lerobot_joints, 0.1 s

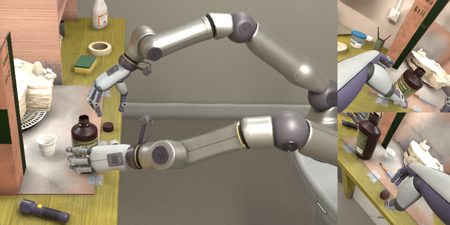R joints 0 45 62 -21 37 0, 710 -314 75, -1 0 -100, 100 10 -1, 56, tips 16 15 137, 26 87 138, 6 88 138, -15 88 134. L joints -14 61 67 -61 -14 108, 795 -53 118, 22 -87 -43, -97 -24 0, 106, tips 17 11 136, 28 -114 138, 5 -114 138, -18 -115 134. Camera 921 1193 1021, -22 -82 -53, -97 23 4
{"right_j1.pos": 0.3, "right_j2.pos": 45.1, "right_j3.pos": 61.9, "right_j4.pos": -21.1, "right_j5.pos": 37.3, "right_j6.pos": 0.1, "right_grip.pos": 53, "right_thumb_x.pos": 16.5, "right_thumb_y.pos": 15.4, "right_thumb_z.pos": 137.0, "right_index_x.pos": 25.8, "right_index_y.pos": 87.4, "right_index_z.pos": 138.2, "right_middle_x.pos": 5.5, "right_middle_y.pos": 87.8, "right_middle_z.pos": 137.9, "right_ring_x.pos": -15.1, "right_ring_y.pos": 88.2, "right_ring_z.pos": 134.0, "left_j1.pos": -13.7, "left_j2.pos": 61.4, "left_j3.pos": 67.0, "left_j4.pos": -60.7, "left_j5.pos": -13.8, "left_j6.pos": 107.5, "left_grip.pos": 100, "left_thumb_x.pos": 16.5, "left_thumb_y.pos": 11.1, "left_thumb_z.pos": 136.1, "left_index_x.pos": 28.3, "left_index_y.pos": -113.6, "left_index_z.pos": 137.7, "left_middle_x.pos": 5.5, "left_middle_y.pos": -114.3, "left_middle_z.pos": 137.8, "left_ring_x.pos": -17.5, "left_ring_y.pos": -114.8, "left_ring_z.pos": 133.8}

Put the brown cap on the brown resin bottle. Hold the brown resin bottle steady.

{"right_j1.pos": 0.8, "right_j2.pos": 46.4, "right_j3.pos": 61.4, "right_j4.pos": -21.1, "right_j5.pos": 36.3, "right_j6.pos": -0.1, "right_grip.pos": 53, "right_thumb_x.pos": 16.6, "right_thumb_y.pos": 14.3, "right_thumb_z.pos": 137.1, "right_index_x.pos": 25.8, "right_index_y.pos": 87.3, "right_index_z.pos": 138.4, "right_middle_x.pos": 5.5, "right_middle_y.pos": 87.3, "right_middle_z.pos": 138.0, "right_ring_x.pos": -15.4, "right_ring_y.pos": 87.7, "right_ring_z.pos": 134.0, "left_j1.pos": -12.6, "left_j2.pos": 63.7, "left_j3.pos": 65.2, "left_j4.pos": -62.8, "left_j5.pos": -18.6, "left_j6.pos": 111.4, "left_grip.pos": 100, "left_thumb_x.pos": 16.6, "left_thumb_y.pos": 10.6, "left_thumb_z.pos": 135.9, "left_index_x.pos": 28.3, "left_index_y.pos": -112.8, "left_index_z.pos": 137.5, "left_middle_x.pos": 5.5, "left_middle_y.pos": -114.5, "left_middle_z.pos": 137.8, "left_ring_x.pos": -17.6, "left_ring_y.pos": -115.0, "left_ring_z.pos": 133.8}
